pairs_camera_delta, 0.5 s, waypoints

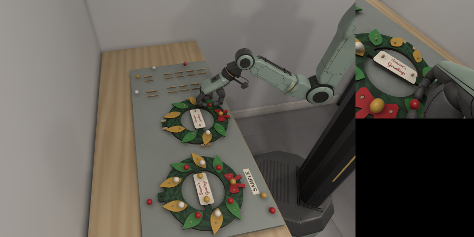R 146 -60 1088, 1 69 72, -100 4 -3, 14, tips 23 33 128, 24 78 130, 8 53 77, -13 52 68. Base. Camera 1636, -3 -69 -72

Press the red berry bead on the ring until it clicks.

position x=-3 y=-10 z=-11 rotation rx=-0.1 ry=-0.4 rz=+0.4 grip=-2 thumb thumb_x=+0 thumb_y=+2 thumb_z=+0 index index_x=+0 index_y=+1 index_z=+0 middle middle_x=+0 middle_y=-1 middle_z=+12 ring ring_x=+0 ring_y=-3 ring_z=+12 | base forward=+0 left=+0 turn_left=+0.0
